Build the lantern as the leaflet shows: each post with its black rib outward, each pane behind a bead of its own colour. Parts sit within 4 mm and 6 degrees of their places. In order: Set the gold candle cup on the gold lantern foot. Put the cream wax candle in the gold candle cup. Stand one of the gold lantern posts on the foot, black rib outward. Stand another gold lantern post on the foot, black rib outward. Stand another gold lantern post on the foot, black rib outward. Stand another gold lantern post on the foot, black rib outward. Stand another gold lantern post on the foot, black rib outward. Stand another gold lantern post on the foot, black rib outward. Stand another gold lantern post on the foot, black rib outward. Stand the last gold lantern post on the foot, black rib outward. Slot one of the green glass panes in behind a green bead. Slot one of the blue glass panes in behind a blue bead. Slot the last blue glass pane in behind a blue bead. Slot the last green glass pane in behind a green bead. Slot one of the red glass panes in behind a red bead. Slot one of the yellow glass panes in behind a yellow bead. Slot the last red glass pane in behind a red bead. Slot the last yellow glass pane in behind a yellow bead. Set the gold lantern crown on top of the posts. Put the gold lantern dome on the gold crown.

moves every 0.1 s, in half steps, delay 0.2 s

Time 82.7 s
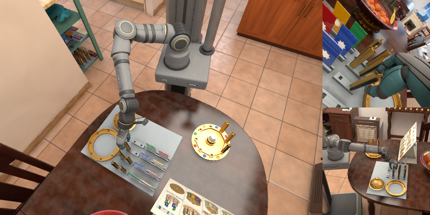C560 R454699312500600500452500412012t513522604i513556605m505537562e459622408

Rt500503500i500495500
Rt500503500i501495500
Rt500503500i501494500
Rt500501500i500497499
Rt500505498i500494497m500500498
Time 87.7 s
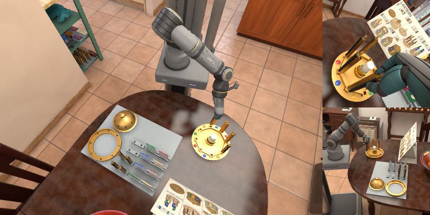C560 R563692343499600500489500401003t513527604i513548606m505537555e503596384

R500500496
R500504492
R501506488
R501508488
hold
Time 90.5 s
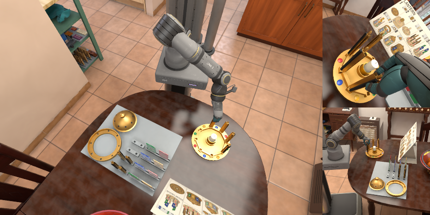C560 R563697342499600500491500400006t513525604i513550606m505537555e504599380

Rt500498500m500499503
Rm500499503
Rm500499503
Ri500500499
R498496500m500500502
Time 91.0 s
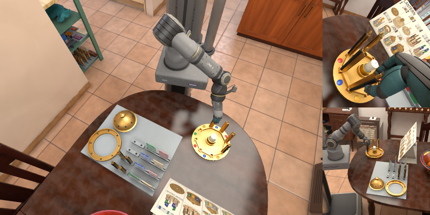C560 R563697342499600500491500400013t513521604i512558606m505536560e504599380

R498478500
R498452500m500501501
R498418498m500501501e483458553
R494394496e474450570
R471388488500502500500e458454579
R442400475500506500500e444466579
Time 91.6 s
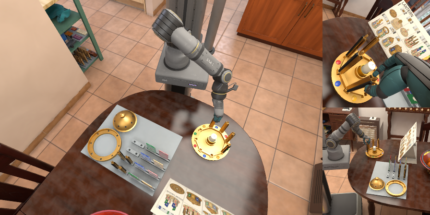C560 R563690342500600500491500400013t513521604i513558605m506536562e502594387

R408434459500510500500
R381468447500514500500
R366496442500516500500
R360508438500518500500
R358512438500518500500e447520525
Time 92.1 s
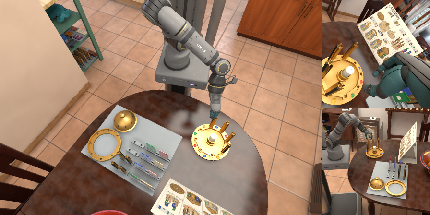C560 R549675336500600500485500401013t513521604i513558605m506537562e491590399

R358512438500518500500e449522521
R358512438500518500500e453526515
R358512438500518502500e459526510
R358514438500518502500e460528506
R358514438500518502500e462532500
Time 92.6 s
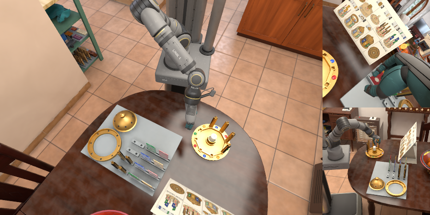C560 R522677324500600500474500403013t513521604i513558605m506537562e481594404

R356514438500518500500
R358512438498518500500
R358512438498518500500
R358512438498518502500e467546482
R358514438500518500500
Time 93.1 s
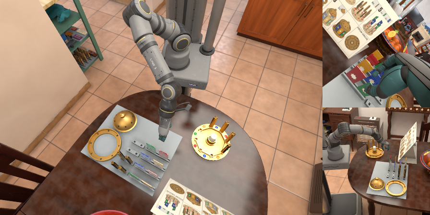C560 R495680312500600501463501407013t513521604i513558605m506537562e474601403

R360514438500516502500
R366514442500514500500
R379512447
R403516457
R430520470498502502500e487544481
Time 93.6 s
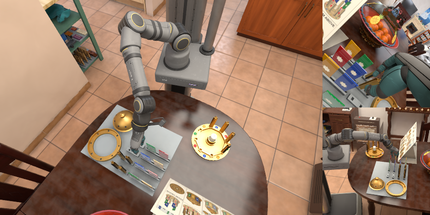C560 R468682300500600501453501412013t513521604i513558605m506537562e468611397

R459518482
R479510491
hold
hold
hold
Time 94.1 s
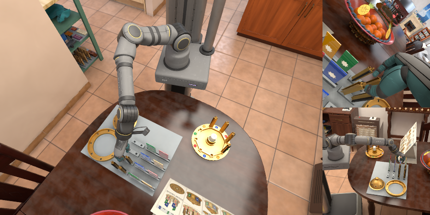C560 R457686295500600500452500412013t513521604i513558605m506537562e467617395

hold
hold
hold
R502500500
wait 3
R500512500
R500526500
R500548500500502498500
R500562500
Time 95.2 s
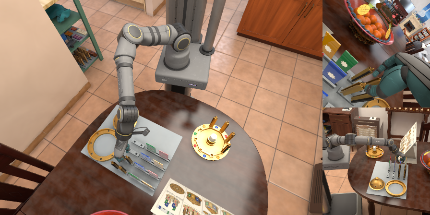C560 R457686295500600500452500413013t513521604i513558605m506537562e467618395

R500566500
R498558500
R500540500
hold
hold
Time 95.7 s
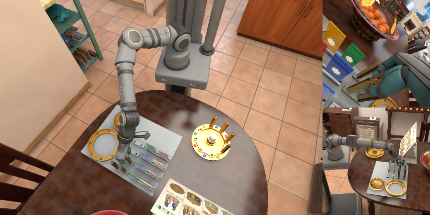C560 R457697295500600500451500413013t513521604i513558605m506537562e467622392

hold
hold
Rt500503500i500498500
Rt500505500i500496500
hold
Rt500504500i500496500
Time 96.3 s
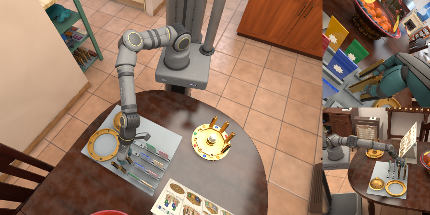C560 R457699295500600500451500413011t513523604i513557605m506537562e467622392

Rt500504500i501496500
Rt500504500i501496500
Rt500504500i501496500
Rt500501499i500499499
Rt500505498i500495498m500500499
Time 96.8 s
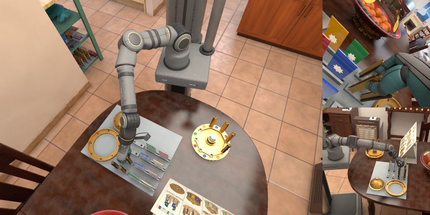C560 R457699295500600500451500413003t513528605i513552605m506537562e467622392

Rt500506498i500494498m500500497
R500498500
R500486500i501495499m500500497e496500506
R500472500m500500497
R500450500t501506498
